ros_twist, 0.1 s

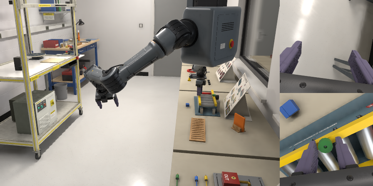R 400 -692 944, 0 -1 -100, 23 -97 0, 37. L 529 214 1070, 19 -50 -85, -80 -58 16, 94. Base. Camera -636 1269 1657, 62 -72 -31, -76 -65 0

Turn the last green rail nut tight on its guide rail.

right_twist: {linear: {x: 0.000, y: 0.000, z: 0.000}, angular: {x: 0.04, y: 0.01, z: 2.07}}
right_gripper: {position: 0.037}
left_twist: {linear: {x: 0.000, y: 0.000, z: 0.000}, angular: {x: 0.00, y: 0.00, z: 0.00}}
left_gripper: {position: 0.094}
cmd_vel: {linear: {x: 0.000, y: 0.000}, angular: {z: 0.00}}
